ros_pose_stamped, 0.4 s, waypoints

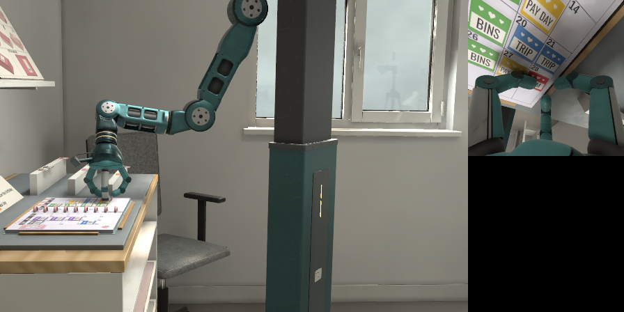R 344 312 882, 7 -10 -99, 63 -77 12, 31, tips 0 -26 135, 20 11 136, -20 11 136. Base. Camera -799 1478 1205, 52 -84 -12, -85 -53 2
pose: {position: {x: 0.3439, y: 0.3118, z: 0.8824}, orientation: {x: 0.940, y: 0.337, z: 0.016, w: 0.056}}
gripper: {position: 0.0307}
thumb: {thumb_x: 0.0000, thumb_y: -0.0257, thumb_z: 0.1353}
index: {index_x: 0.0197, index_y: 0.0113, index_z: 0.1360}
middle: {middle_x: -0.0196, middle_y: 0.0113, middle_z: 0.1363}
base: {forward: 0.0000, left: 0.0000, turn_left: 0.000}

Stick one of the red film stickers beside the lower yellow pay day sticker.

pose: {position: {x: 0.3433, y: 0.3114, z: 0.9059}, orientation: {x: 0.939, y: 0.338, z: 0.015, w: 0.061}}
gripper: {position: 0.0315}
thumb: {thumb_x: 0.0000, thumb_y: -0.0266, thumb_z: 0.1397}
index: {index_x: 0.0194, index_y: 0.0113, index_z: 0.1361}
middle: {middle_x: -0.0195, middle_y: 0.0110, middle_z: 0.1364}
